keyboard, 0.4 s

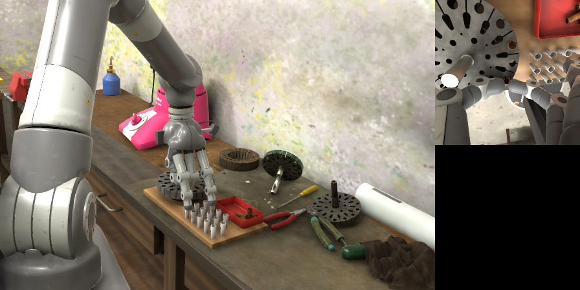R -60 545 1139, 5 99 -10, 47 -11 -88, 4, tips 0 -16 158, 30 97 175, 0 11 161, -30 95 177. Camera 611, 2 35 94, 100 -5 0

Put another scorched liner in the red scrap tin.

> d1 r27 s1 i4 j2 x4 thumb 0 -2 1 index 0 -1 0 middle 0 2 2
